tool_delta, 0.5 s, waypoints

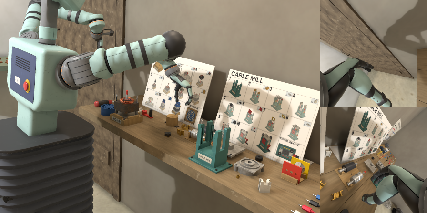R 120 444 1429, -1 100 -1, 79 0 -61, 41, tips 13 13 105, 18 66 105, 3 66 105. L -304 350 1897, 0 100 0, 12 0 -99, 81, tips 13 10 103, 18 -89 104, 3 -90 105. Base. Camera 612, 2 32 95, 100 -6 0

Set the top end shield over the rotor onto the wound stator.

R474697534500501542500t500501500i500500500m500500500 L500500500500500500500t500500500i500500500m500500500 B500500500
